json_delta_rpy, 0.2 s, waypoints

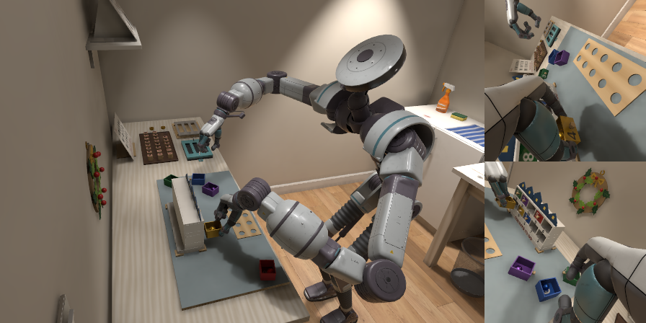R 659 -330 152, 12 7 -99, 85 50 14, 18, tips 24 32 133, 25 85 135, 9 55 92. L 721 114 86, 43 1 -90, -2 100 0, 26, tips 22 -26 153, 23 -89 154, 9 -55 78. Base. Camera 972 1013 909, -29 -81 -51, -95 31 5

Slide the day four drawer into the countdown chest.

{"right": {"position": {"x": -0.3, "y": 0.2, "z": 0.1}, "thumb": {"thumb_x": 0.1, "thumb_y": 0.2, "thumb_z": -0.1}, "index": {"index_x": 0.6, "index_y": -0.3, "index_z": -0.7}, "middle": {"middle_x": 0.0, "middle_y": 0.0, "middle_z": 0.1}}, "left": {"position": {"x": 3.2, "y": -0.3, "z": -0.7}, "rotation": {"roll": -0.1, "pitch": -0.2, "yaw": -0.1}, "grip": 0.09, "thumb": {"thumb_x": 3.0, "thumb_y": -18.0, "thumb_z": -4.0}, "index": {"index_x": 2.4, "index_y": 17.7, "index_z": -3.9}, "middle": {"middle_x": 0.0, "middle_y": 0.0, "middle_z": -0.1}}, "base": {"forward": 0.0, "left": 0.1, "turn_left": 0.0}}
